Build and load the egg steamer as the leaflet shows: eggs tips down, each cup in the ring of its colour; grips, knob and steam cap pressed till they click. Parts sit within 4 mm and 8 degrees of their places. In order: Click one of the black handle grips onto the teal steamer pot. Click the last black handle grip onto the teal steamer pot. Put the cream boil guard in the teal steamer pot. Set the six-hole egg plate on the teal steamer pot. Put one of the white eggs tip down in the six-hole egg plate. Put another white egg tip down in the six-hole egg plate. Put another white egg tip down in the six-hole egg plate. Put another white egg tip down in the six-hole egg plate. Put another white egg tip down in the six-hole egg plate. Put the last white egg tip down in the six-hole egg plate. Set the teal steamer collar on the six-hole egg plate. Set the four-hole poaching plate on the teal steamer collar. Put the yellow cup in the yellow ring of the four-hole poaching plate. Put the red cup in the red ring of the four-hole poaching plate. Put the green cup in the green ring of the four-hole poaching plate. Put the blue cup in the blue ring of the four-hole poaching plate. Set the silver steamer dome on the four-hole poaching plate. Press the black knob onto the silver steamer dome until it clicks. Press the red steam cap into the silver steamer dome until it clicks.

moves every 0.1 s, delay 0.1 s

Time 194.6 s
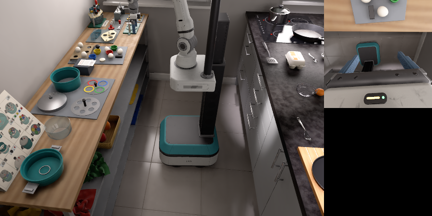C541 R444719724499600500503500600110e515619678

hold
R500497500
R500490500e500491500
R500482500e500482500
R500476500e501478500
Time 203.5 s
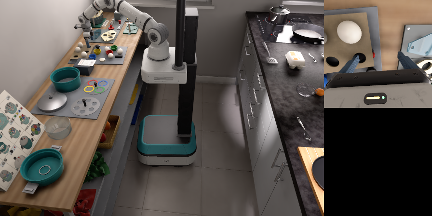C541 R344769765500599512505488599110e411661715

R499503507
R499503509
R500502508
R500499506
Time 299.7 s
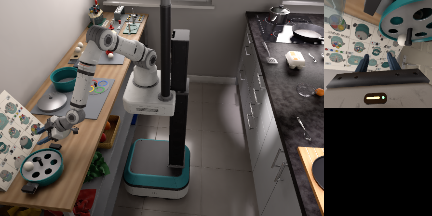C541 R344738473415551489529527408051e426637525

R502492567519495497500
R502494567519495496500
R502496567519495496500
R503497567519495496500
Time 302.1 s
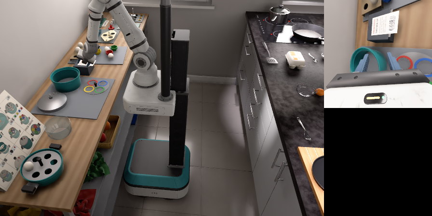C541 R361743650456577547588546507051e423613608

R511508565508497491500
R511508564507496492500
R512508564507496492500
R513509564507496492500
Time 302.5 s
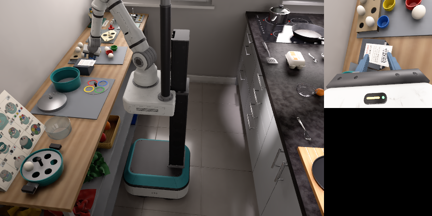C541 R365746675462577552593534516051e422617620

R513509564507496492500
R513509564507496492500
R513509564507496492500
R514510563507495493500
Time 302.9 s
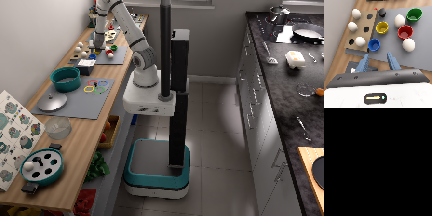C541 R372750707469576558595519526051e423626639

R515511562507495493500
R515511562507496493500
R514512559507497494500
R512513553506497495500
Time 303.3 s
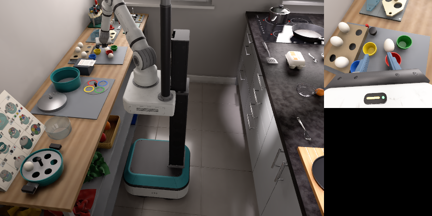C541 R378755730472573562594507533051e424633650

R508513541504498496500
R502512528503499498500
R499508515502499499500
R499504506
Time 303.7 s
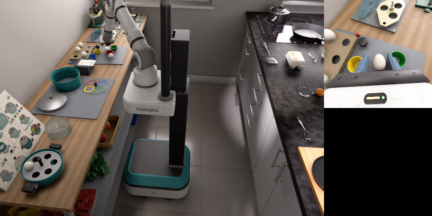C541 R381760746474571566593501536051e425643660

hold
hold
hold
hold
R498505504
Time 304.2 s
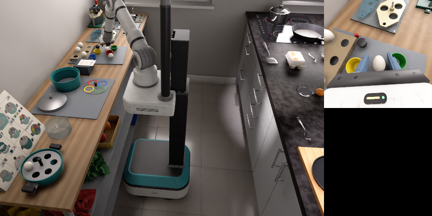C541 R381761747474571566593500537051e425645661

R495511509
R494516513
R494517515
R494516514
